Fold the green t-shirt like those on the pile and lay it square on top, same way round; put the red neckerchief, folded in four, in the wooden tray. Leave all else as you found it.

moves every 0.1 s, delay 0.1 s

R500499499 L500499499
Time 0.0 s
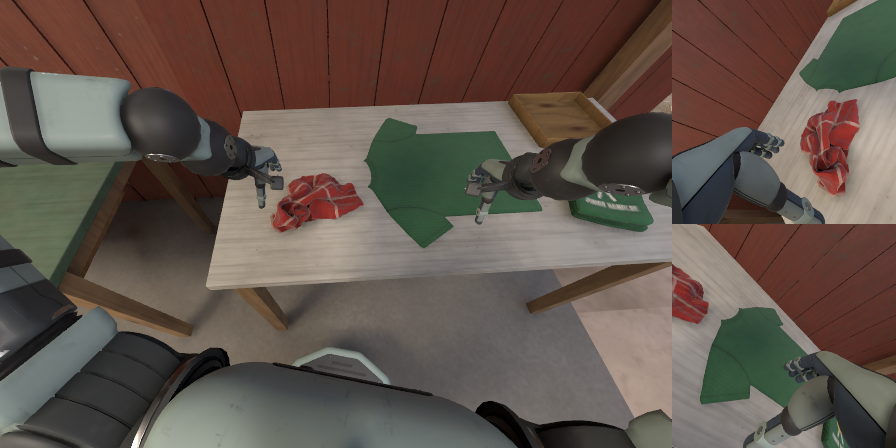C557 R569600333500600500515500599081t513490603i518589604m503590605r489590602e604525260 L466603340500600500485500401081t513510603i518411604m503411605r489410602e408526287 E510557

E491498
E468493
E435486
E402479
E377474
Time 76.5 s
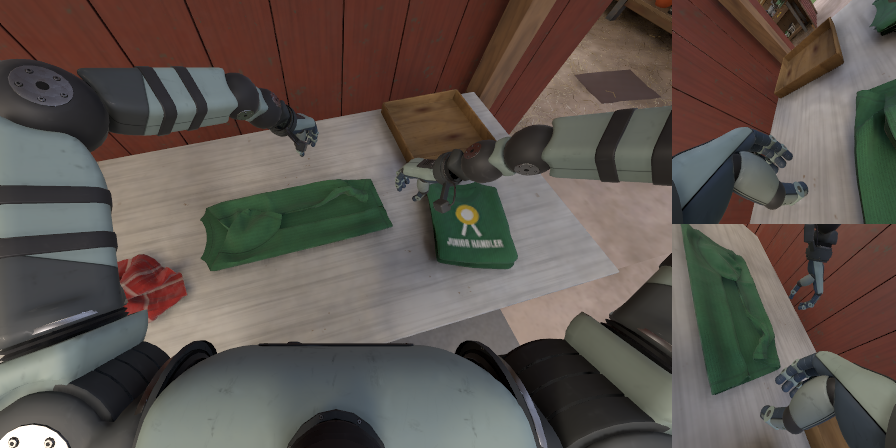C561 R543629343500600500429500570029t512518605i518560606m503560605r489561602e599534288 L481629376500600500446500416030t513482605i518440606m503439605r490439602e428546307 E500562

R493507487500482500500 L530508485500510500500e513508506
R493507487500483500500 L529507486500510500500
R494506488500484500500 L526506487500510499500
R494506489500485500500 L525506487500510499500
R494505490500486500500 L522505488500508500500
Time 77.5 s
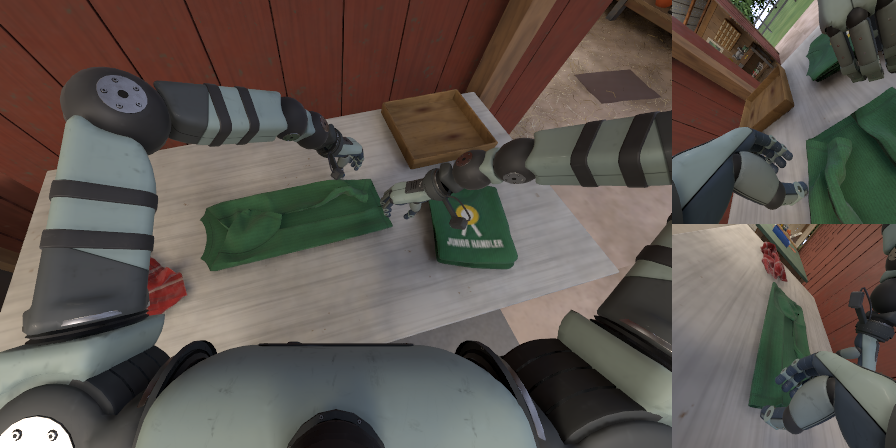C561 R538636332500600500402500522029t512518605i518560606m503560605r489561602e597538293 L508636364500600500422500437030t513482605i518440606m503439605r490439602e442550311 E500562

hold
L499499499
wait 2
R499500498
R498500498 L498500499
hold
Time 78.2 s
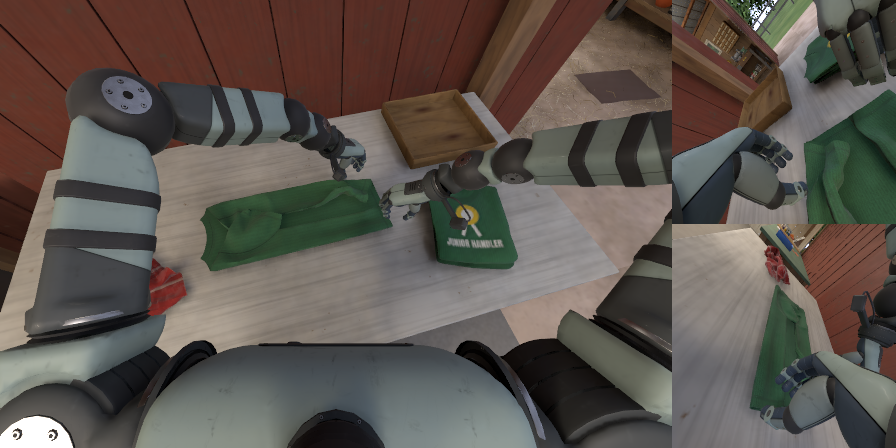C561 R537636332500600500402500520029t512518605i518560606m503560605r489561602e597538293 L509636364500600500421500438030t513482605i518440606m503439605r490439602e442550311 E500562

hold
hold
L500499498500498500500t500502500i500498500m500498500r500498500
L501499497500496500500
L502499496501494500500
L502500496501493499500
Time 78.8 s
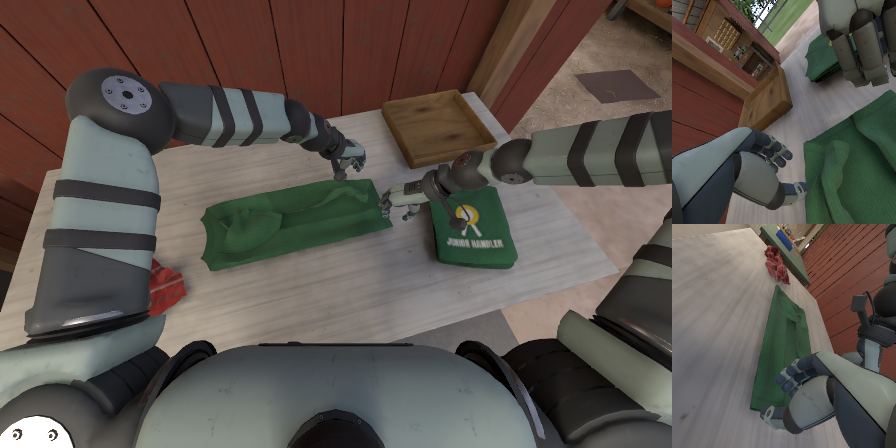C561 R537636332500600500402500520029t512518605i518560606m503560605r489561602e597538293 L509636363500600500423500436032t512483605i518438606m503438605r490437602e442550311 E500562

L502501495500492499500
L502502495500491500500
L503502495500491500500
L502502496500491500500
L501504495500490500500
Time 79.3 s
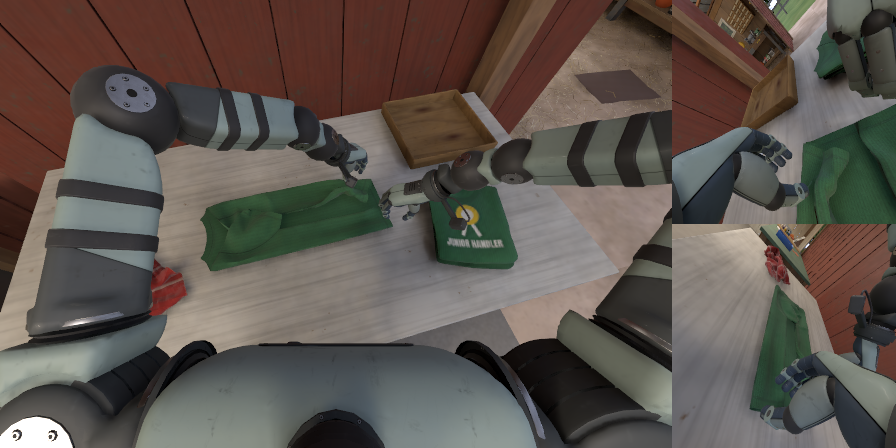C561 R537636332500600500402500520029t512518605i518560606m503560605r489561602e597538293 L511637362500600500434500425034t512484605i518438606m503437605r490437602e444550311 E500562

L502505495500490500500
L502505496500490500500
L501506496500491500500e506507502
L500506496500491500500e505510503
L500507497501491500500e507508502
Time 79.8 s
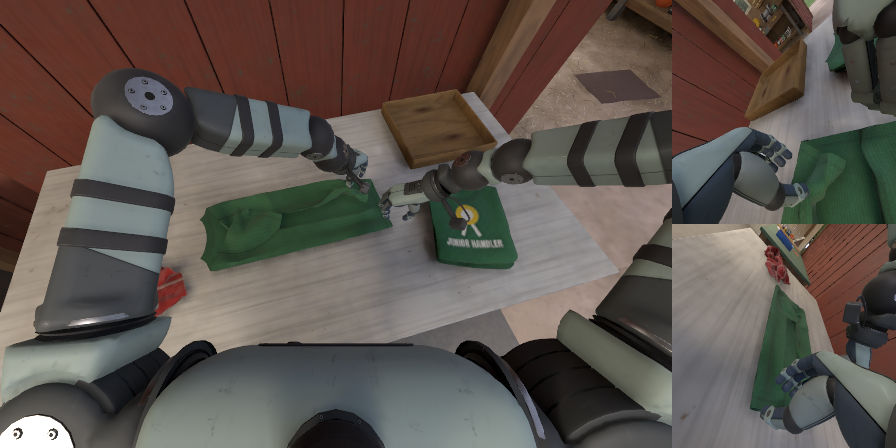C561 R537636332500600500402500520029t512518605i518560606m503560605r489561602e597538293 L512640360500600500449500414034t512484605i518438606m503437605r490437602e448551312 E500562

L500511497501494500500e508508502
L499515497500496500500
L499516498
L499515499500498500500
L499509499
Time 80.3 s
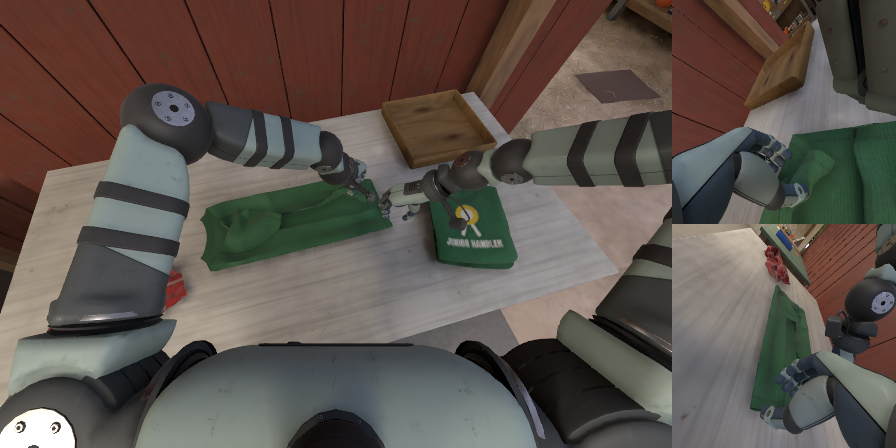C561 R537636332500600500402500520029t512518605i518560606m503560605r489561602e597538293 L512647359500600500458500409034t512484605i518438606m503437605r490437602e451556313 E500562

hold
hold
hold
R501498497 Lt500497500i500503500m500502500r500502500
R503498494 Lt500494500i500506500m500505500r500505500
R505498491e508501493 Lt500494500m500505500r500505500
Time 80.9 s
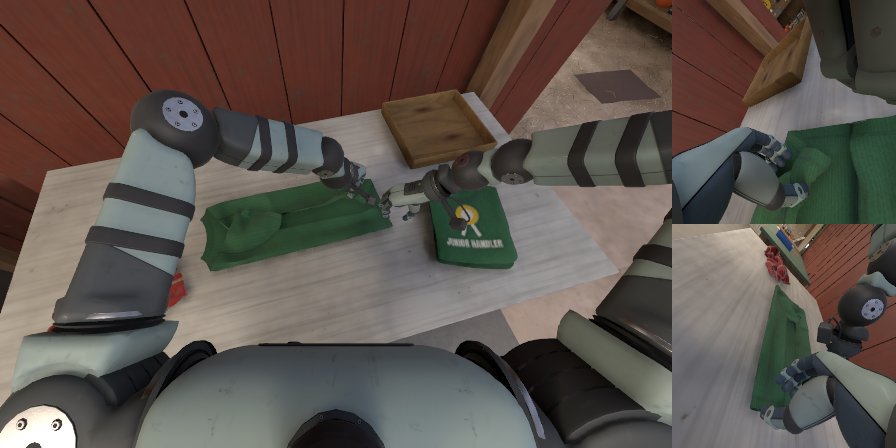C561 R537636331500600500402500520029t512518605i518560606m503560605r489561602e597538293 L512649359500600500459500409033t512484605i518438606m503437605r490437602e452558313 E500562

R506497489 Lt500494500i500506500m500505500r500505500
R507496488500501500500 Lt500495500i500504500m500506500r500506500
R508497487 Lt500496499i500503499m500502499r500507500
R508497486 Lt500499500i500502500m500501500r500501500
R508496486 Lt500497500i500505500m500503500r500503500
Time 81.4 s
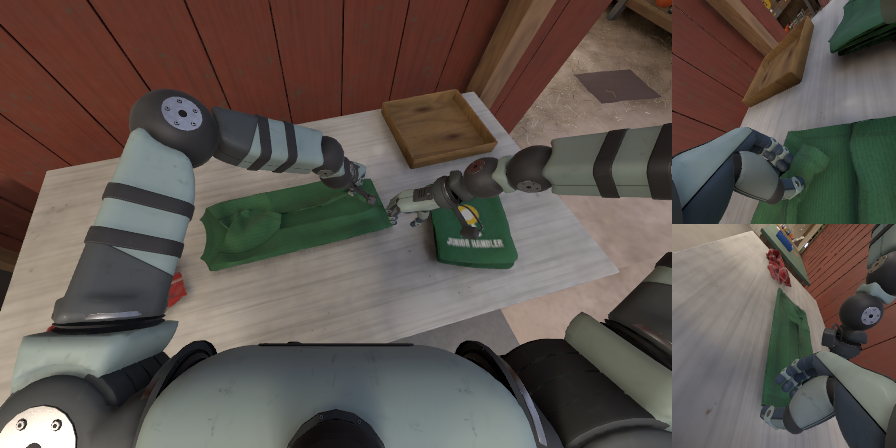C561 R541635326500600500402500521029t512518605i518560606m503560605r489561602e602537288 L512649359500600500459500409017t513475605i518446606m503445605r490446602e452557313 E500562

R508496486500501500500 Lt500496500m500504500r500504500
R508496486 Lt500495500i500506500m500505500r500506500
R508497486 Lt500495500i500506500m500505500r500506500
R508497487500501499500 Lt500495500i500506500m500505500r500506500
R507497488 Lt500495500i500507499m500505500r500506500
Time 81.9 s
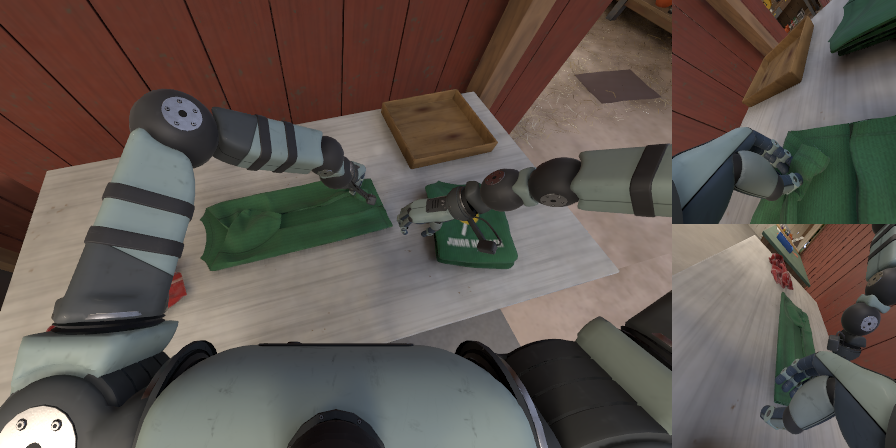C561 R546633319500600500403500522029t512518605i518560606m503560605r489561602e607536280 L512649359500600500459500409007t513471605i518452606m503450605r489451603e452557313 E500562

R506497489 Lt500495500i500507499m500505500r500506499
R505498491 Lt500494500i500507498m500505500r500506499
R504498492 Lt500492499m500506500r500505500
R502498495 Lt500494499i499503499m500506500
Lt500492498i499504499m500502499r500502500
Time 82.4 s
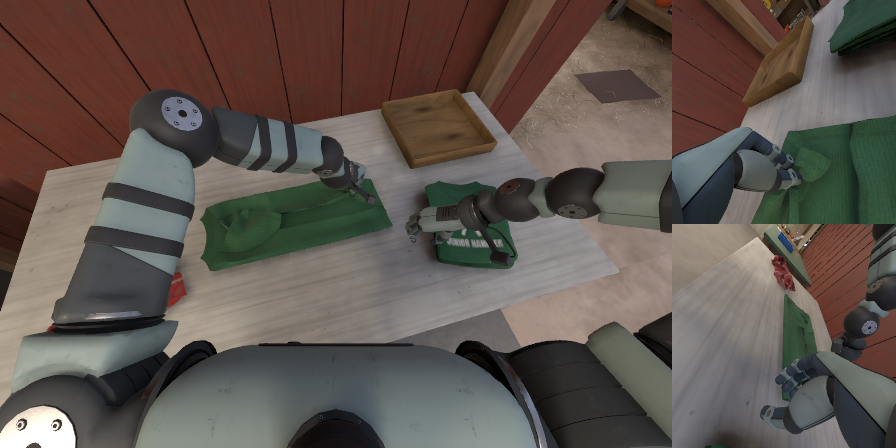C561 R550632314500600500403500523029t512518605i518560606m503560605r489561602e610535274 L512649359500600500459500409000t512469606i518458606m503456606r489460602e452557313 E500562

Lt501486496i499507497m501502498
Lt502481494i499510496m501503497
Lt502480493i498512495m501505497
hold
hold
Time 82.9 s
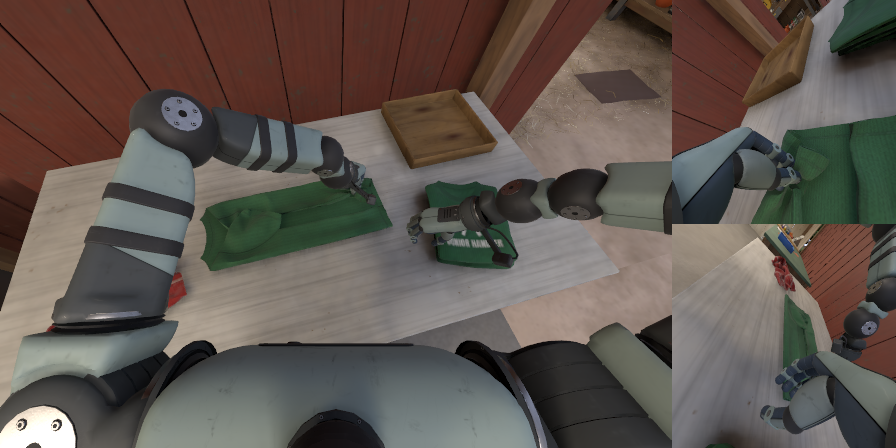C561 R550632314500600500403500523029t512518605i518560606m503560605r489561602e611535274 L512649359500600500459500409000t512467606i518457606m503457606r489462602e452557313 E500562

hold
hold
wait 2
L500496500500498499500
L500492501500497499500
L501489502500496500500
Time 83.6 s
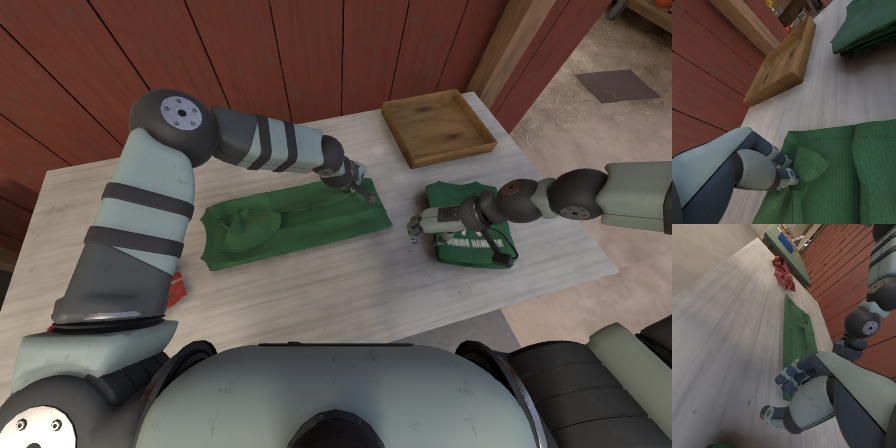C561 R550632314500600500403500523029t512518605i518560606m503560605r489561602e611535274 L512648359501600500461500408000t510467606i515457606m503457606r489462602e452557313 E500562

L502488502500495500500
L501489503500495500500
L501490504500494500500
L501492504500493500500
L501494505500493500500
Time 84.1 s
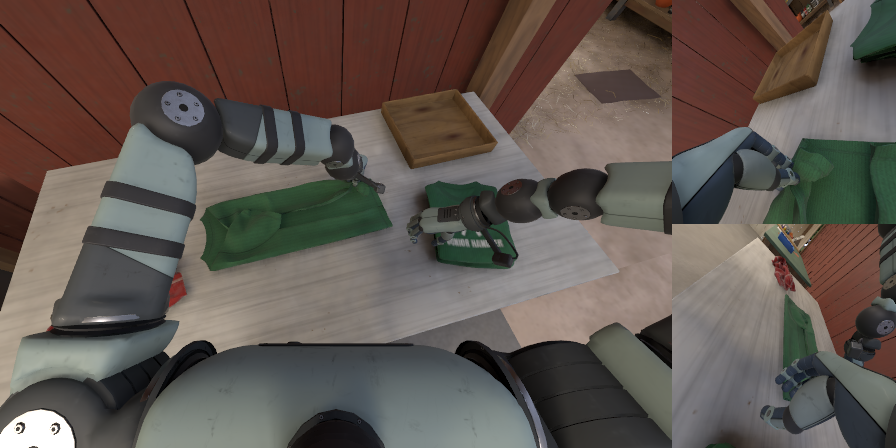C561 R550632314500600500403500523029t512518605i518560606m503560605r489561602e611535274 L513643361500600500471500404000t510467606i515457606m503457606r489462602e454554312 E500562

L501495507500494500500
L501496509500493500500
L501496509500492500500
L501496509500493500500
L501497508501493500500
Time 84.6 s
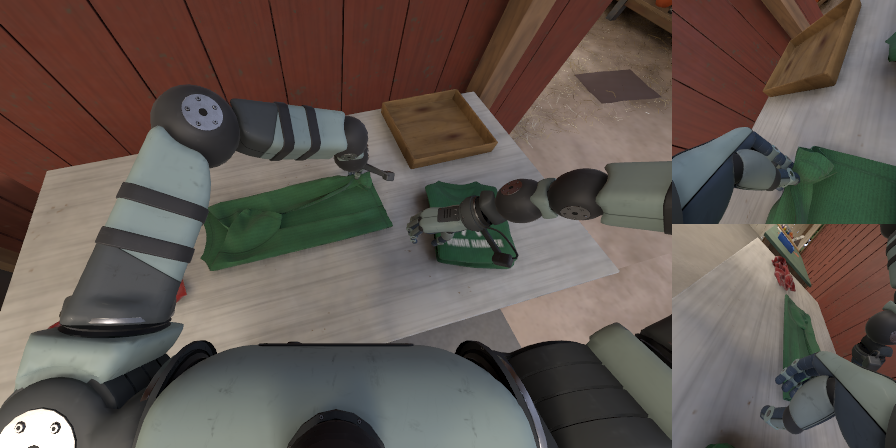C561 R550632314500600500403500523029t512518605i518560606m503560605r489561602e611535274 L514641366500600500484500401000t510467606i515457606m503457606r489462602e460555312 E500562

L501498507501492500500
L502498505500492499500
L501499502500493499500
L501503500500493500500
L501508499500493500500
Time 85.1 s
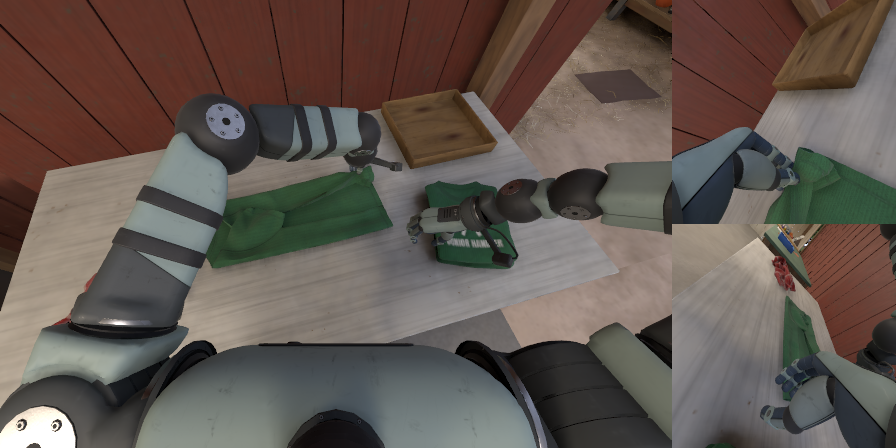C561 R550632314500600500403500523029t512518605i518560606m503560605r489561602e610535274 L515640370501600500498500400000t510467606i515457605m503457606r489462602e465557311 E500562

L501511499500494500500
L501511498501496500500
L501509496501497500500
L500508494500498500500
L500506493
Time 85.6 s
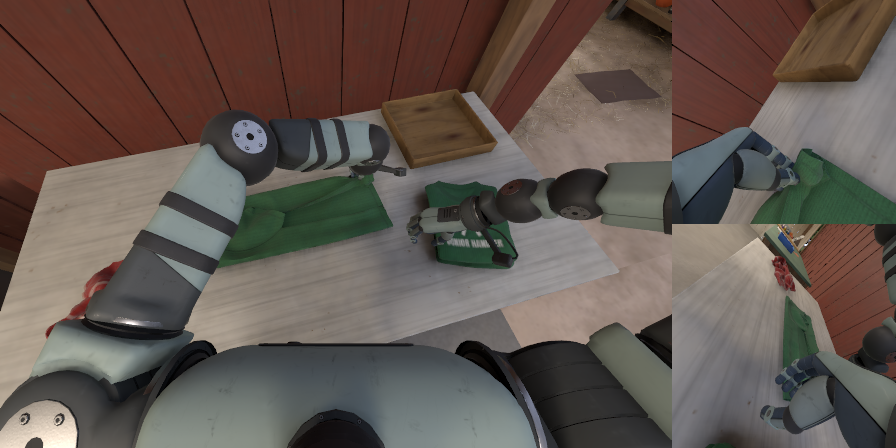C561 R550632314500600500403500523029t512518605i518560606m503560605r489561602e610535274 L516646369500600500507500400000t510467606i515457605m503457606r489462602e470562311 E500562

L501505493
L500502495
hold
L499499499500499500500
hold
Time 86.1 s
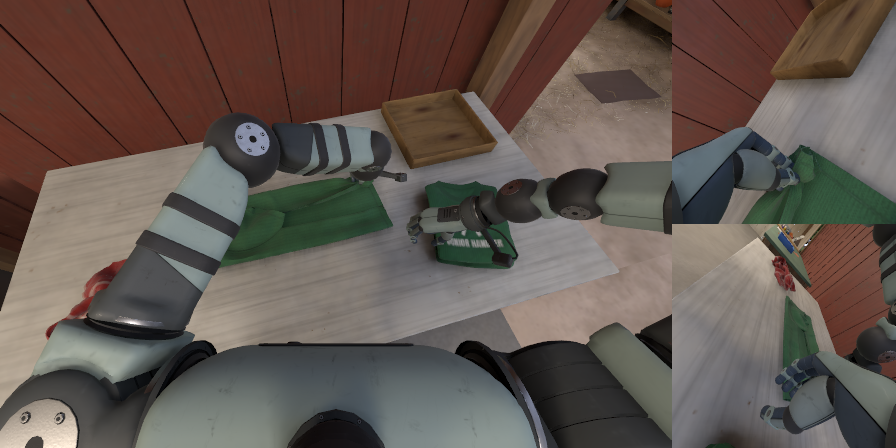C561 R550632314500600500403500523029t512518605i518560606m503560605r489561602e610535274 L516648367500600500507500400000t510467606i515457605m503457606r489462602e471563311 E500562

hold
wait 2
Lt504487496i502507498m500501499r500496500
Lt503499498i503498499m500495499r499488501
Lt502507499i502490501m500490500r500487501
Lt502508499i501489500m500490500r500491500
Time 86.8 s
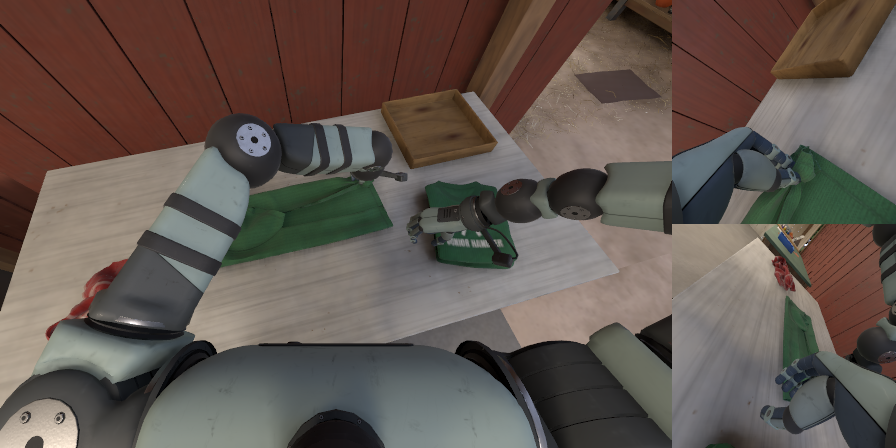C561 R550632314500600500403500523029t512518605i518560606m503560605r489561602e610535274 L517648367500600500508500400000t511468605i517456605m503454605r489456602e471563311 E500562

Lt502509499i501489500m500493500r501493499
Lt501504500i500495500
Lt500501500i500499500
hold
hold
L499500498t500501500i500499500m500499500r500498500
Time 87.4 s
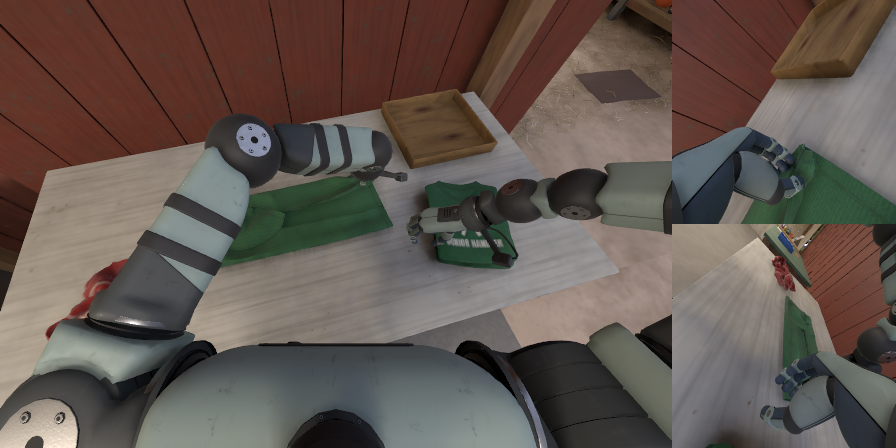C561 R550632314500600500403500523029t512518605i518560606m503560605r489561602e610535274 L517648367500600500508500400017t513475605i518446606m503446605r490446602e471563311 E500562

L500501497498501500500t500503500i500497500m500498500r500497500
L502503495496501500500t500501500i500499500m500499500r500499500
L503503492495501499500t500504500i500496500m500496500r500496500
L503502490495501499500m500497500
L504501489496502500500
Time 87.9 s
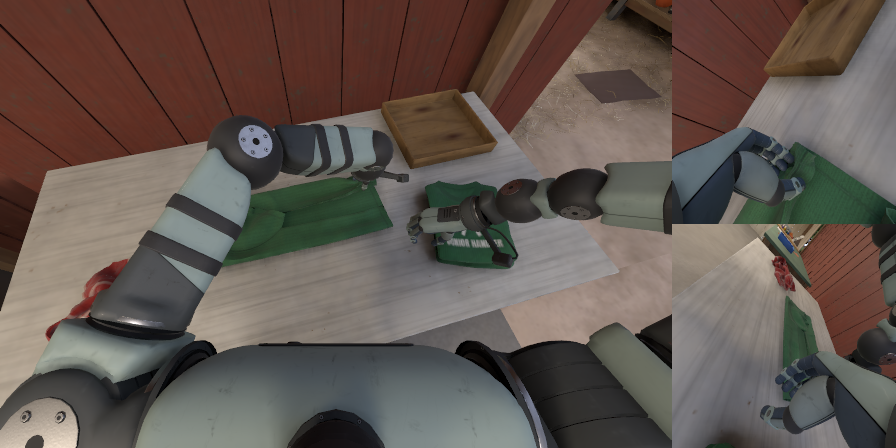C561 R550632314500600500403500523029t512518605i518560606m503560605r489561602e610535274 L518649365501600494506494400022t513478605i518443606m503443605r490443602e471564311 E500562

L506501487497503500500t500501500i500500499m500499500r500500501
L507500485498503500500t500502500i500499500m500499500r500499500
L506499484499504500500i500499500m500499500r500499500
L504497488501505500500
L501495494502506500500
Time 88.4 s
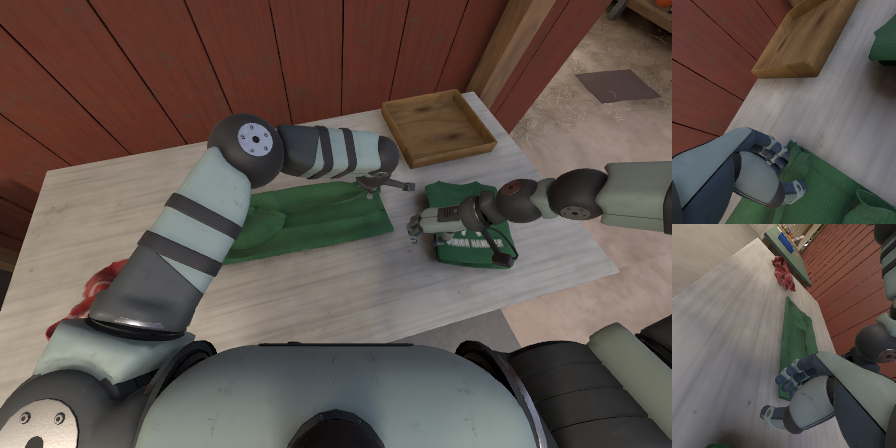C561 R550632314500600500403500523029t512518605i518560606m503560605r489561602e610535274 L522650358500599490500490401027t512481605i518441605m503441605r490440602e472563310 E500562

L499492498503508499500
L498488499504509499500e487492503
L497486499504509500500e487493503
L498486499504509500500e489490501
L498489499503509499500
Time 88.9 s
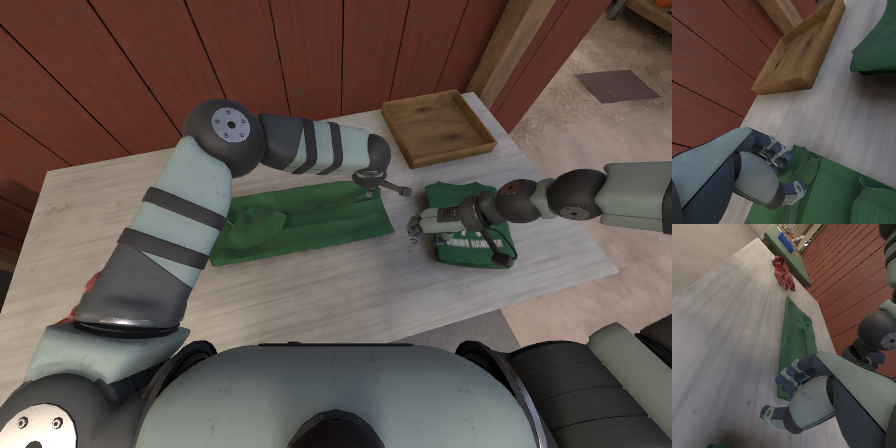C561 R550632314500600500403500523029t512518605i518560606m503560605r489561602e610535274 L522645357500600496484496401028t512481605i518441606m503441605r490440602e467559311 E500562

L498493500503509499500
L498496500502510499500
L498499501501511500500
L498500501500511500500
L497499501500510500500
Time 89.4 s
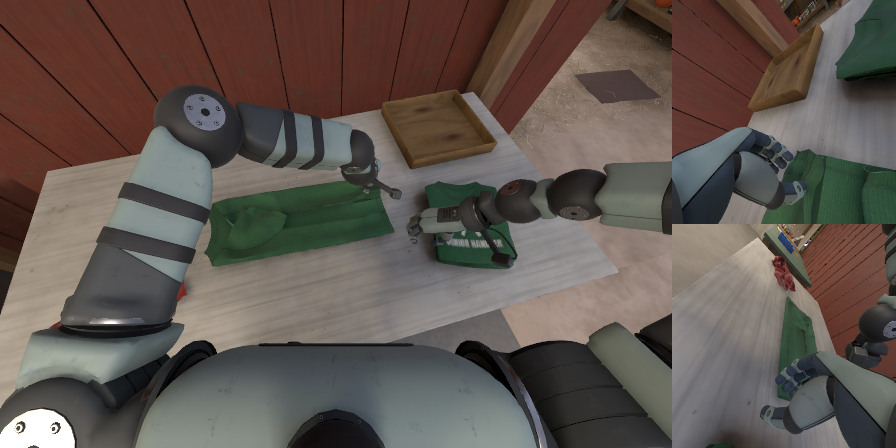C561 R550632314500600500403500523029t512518605i518560606m503560605r489561602e611535274 L521642358500600500466500406028t512481605i518441606m503441605r490440602e461555312 E500562

L498499502500511500500
L498499503500511500500
L497499503500510500500
L497499503500510500500
L497499504500511499500
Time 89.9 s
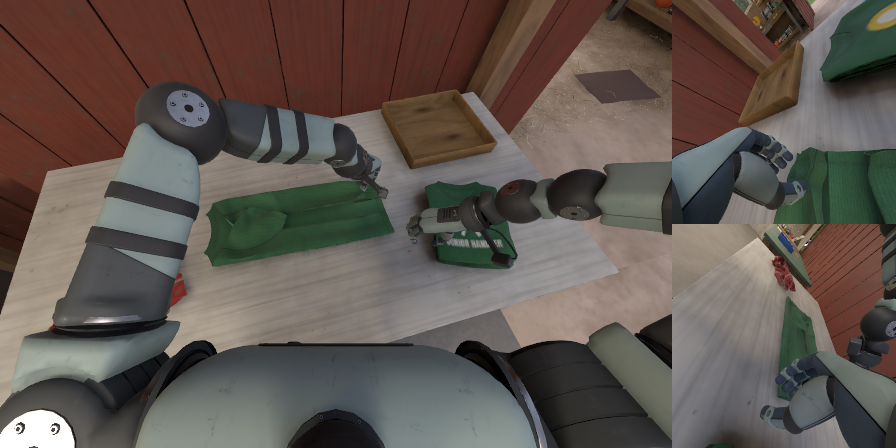C561 R550632314500600500403500523029t512518605i518560606m503560605r489561602e611535274 L520642359500600500448500415028t512481605i518441606m503441605r490440602e456554312 E500562

L498499504500511499500
L498499504500510500500
L497500504500510500500
L497500505500510500500
L498499505500509500500
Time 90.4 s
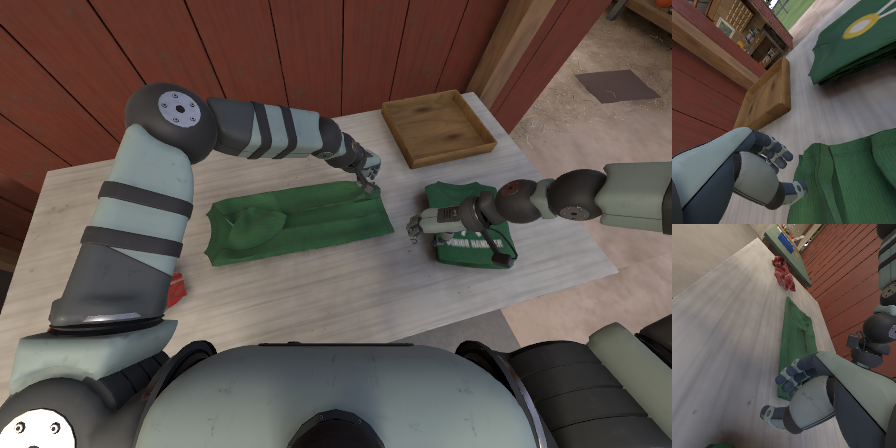C561 R550632314500600500403500523029t512518605i518560606m503560605r489561602e611535274 L519643362500600500432500427028t512481605i518441606m503441605r490440602e452555313 E500562

L498499505500509500500
L497500504501509500500
L497499504501508500500
L497499505500508500500
L497500505500508500500
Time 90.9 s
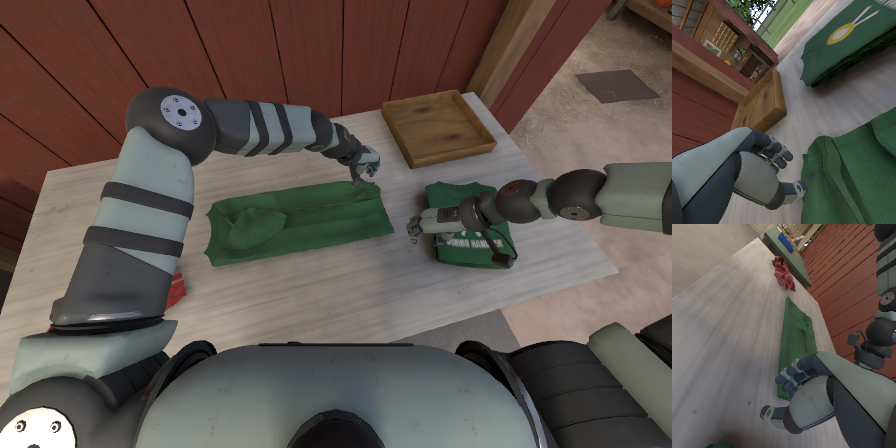C561 R550632314500600500403500523029t512518605i518560606m503560605r489561602e611535274 L518642366500600501421500439028t512481605i518441606m503441605r490440602e452556313 E500562

L498500504500507499500
L498499504500506499500
L498499504500506500500
L498499503500506500500
L498500502500505500500
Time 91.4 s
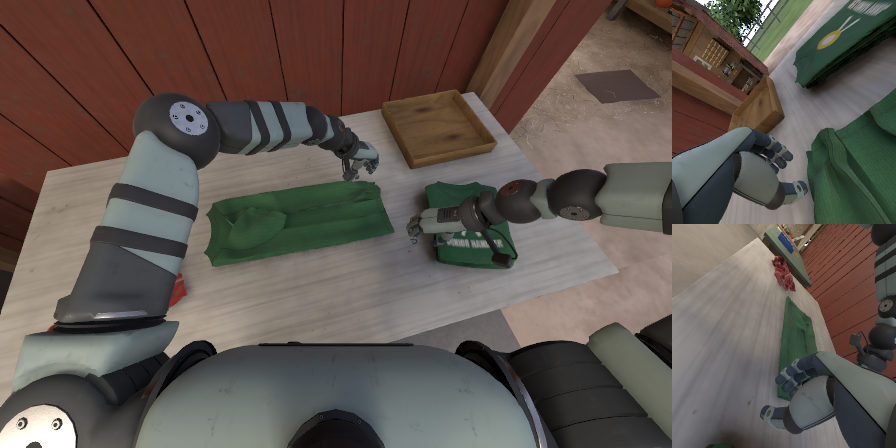C561 R550632314500600500403500523029t512518605i518560606m503560605r489561602e611535274 L518643368500600500413500450028t512481605i518441606m503441605r490440602e452559313 E500562

hold
L499499500
hold
hold
R495502504501499500500t500501500i500499500r500499500
